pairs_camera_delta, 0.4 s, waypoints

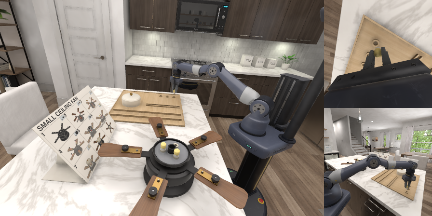R 113 -153 1431, -8 88 47, 69 39 -62, 21. Base. Camera 614, 7 -88 -47

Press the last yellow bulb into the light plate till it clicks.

position x=-6 y=+31 z=-138 rotation rx=+0.1 ry=-1.9 rz=-1.2 grip=-10 | base forward=+0 left=+0 turn_left=+0.0
